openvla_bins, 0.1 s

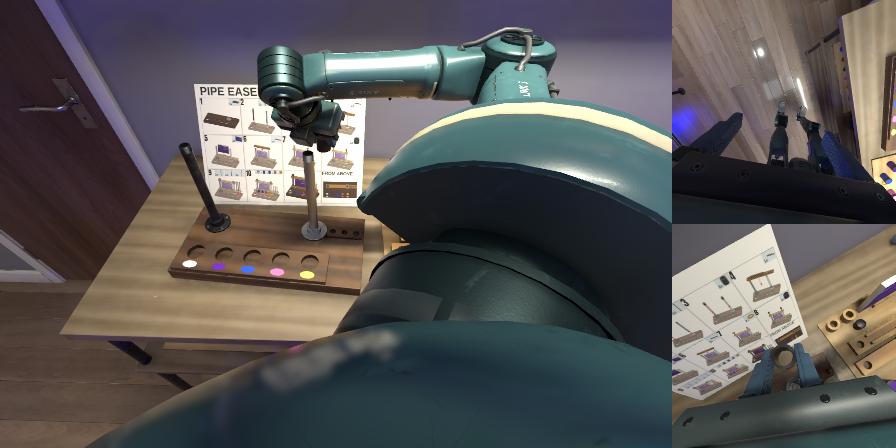R -25 -171 600, 23 11 97, 93 26 -25, 29. L -388 188 161, 0 67 75, 56 -62 55, 110. Base. Head -56 48. Camera 582, 0 -67 -75

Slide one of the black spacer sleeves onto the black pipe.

107 126 122 128 128 128 0 128 128 128 128 128 128 255 128 128 128 128 128
